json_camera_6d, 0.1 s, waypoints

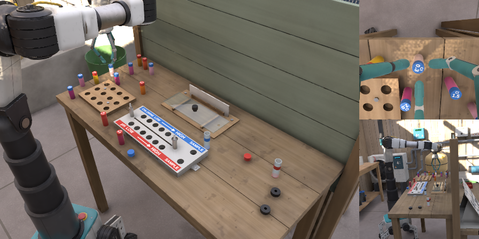R -326 -277 1500, 4 77 64, 97 -17 15, 35, tips 0 -24 200, 21 12 200, -21 12 200. Base. Camera 814, -4 -77 -64
{"arm": {"position": [-0.326, -0.277, 1.500], "rotation": [-0.221, -0.617, 0.756, 0.975, -0.168, 0.148], "gripper": 0.035, "thumb": [0.000, -0.024, 0.200], "index": [0.021, 0.012, 0.200], "middle": [-0.021, 0.012, 0.200]}, "base": [0.000, 0.000, 0.000]}

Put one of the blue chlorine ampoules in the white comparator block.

{"arm": {"position": [-0.325, -0.258, 1.509], "rotation": [-0.221, -0.618, 0.755, 0.975, -0.167, 0.149], "gripper": 0.035, "thumb": [0.000, -0.024, 0.200], "index": [0.021, 0.012, 0.200], "middle": [-0.021, 0.012, 0.200]}, "base": [0.000, 0.000, 0.000]}
